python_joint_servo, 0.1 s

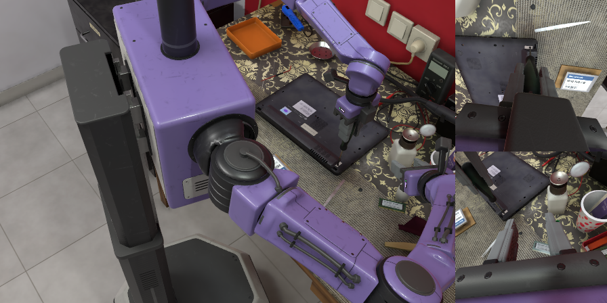R joints 84 67 73 103 -28 -41 112, 511 -168 178, 20 79 -58, 97 -24 0, 42. L joints 89 15 79 94 61 94 153, 447 -21 163, -1 0 -100, -98 -22 1, 23. Torso joints 785. Base. Camera -107 -685 1096, 21 59 -78, 94 -34 -1
right.servo_j([1.466, 1.164, 1.267, 1.796, -0.481, -0.724, 1.963])
right.gripper.move(0.042)
left.servo_j([1.556, 0.269, 1.370, 1.641, 1.062, 1.638, 2.675])
left.gripper.move(0.023)
torso.move(0.785)
base.move(0.000, 0.000, 0.000)

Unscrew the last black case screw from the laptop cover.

right.servo_j([1.465, 1.162, 1.267, 1.792, -0.479, -0.726, 1.963])
left.servo_j([1.532, 0.273, 1.389, 1.633, 1.031, 1.649, 2.875])
left.gripper.move(0.000)
